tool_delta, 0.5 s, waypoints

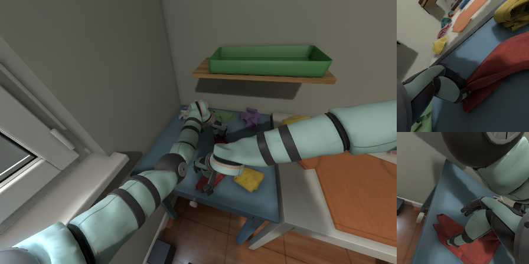R -14 452 244, 4 100 -5, -67 7 74, 63, tips 13 1 105, 18 77 106, 3 77 105. L 73 494 472, 0 100 -1, -100 0 -6, 0, tips 15 -35 102, 19 -49 105, 4 -47 104. Base. Head 17 29. Camera 1259, -5 68 73, 100 8 0

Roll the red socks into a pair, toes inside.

R500501500501500500501t500500500i500499500m500500500 L478490500500499489499t501476487i497521490m500508496 B500500500
